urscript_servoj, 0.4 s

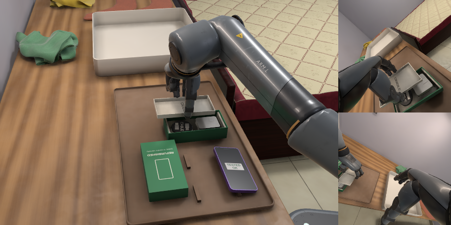R joints 76 69 -29 106 -104 103 -133, 503 -148 320, 0 0 -100, 100 0 0, 96, tips 17 -13 122, 29 106 123, 6 107 125, -18 107 121. L joints 55 49 -43 101 86 -70 -21, 596 66 75, 1 0 -100, -28 96 -1, 60, tips 16 -7 124, 27 -84 125, 6 -84 124, -14 -43 56. Torso joints 533. Base. Camera 554 759 547, 9 -80 -59, -99 -12 1
servoj([1.3310, 1.2037, -0.5122, 1.8578, -1.8104, 1.8028, -2.3126]) # right
rq_move(0) # right
set_thumb([0.017, -0.013, 0.122]) # right
set_index([0.029, 0.106, 0.123]) # right
set_middle([0.006, 0.107, 0.125]) # right
set_ring([-0.018, 0.107, 0.121]) # right
servoj([0.9591, 0.8572, -0.7482, 1.7566, 1.5081, -1.2149, -0.3687]) # left
rq_move(94) # left
set_thumb([0.016, -0.007, 0.124]) # left
set_index([0.027, -0.084, 0.125]) # left
set_middle([0.006, -0.084, 0.124]) # left
set_ring([-0.014, -0.043, 0.056]) # left
set_torso([0.533])
set_base([0.000, 0.000, 0.0000])

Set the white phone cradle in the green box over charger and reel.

servoj([1.3312, 1.2035, -0.5129, 1.8584, -1.8113, 1.8031, -2.3128]) # right
servoj([0.8720, 0.9409, -0.7137, 1.8778, 1.5234, -1.2039, -0.3423]) # left
rq_move(133) # left
set_thumb([0.017, -0.020, 0.123]) # left
set_index([0.026, -0.078, 0.125]) # left
set_middle([0.006, -0.080, 0.124]) # left
set_ring([-0.013, -0.043, 0.056]) # left
set_base([0.000, 0.000, -0.0002])
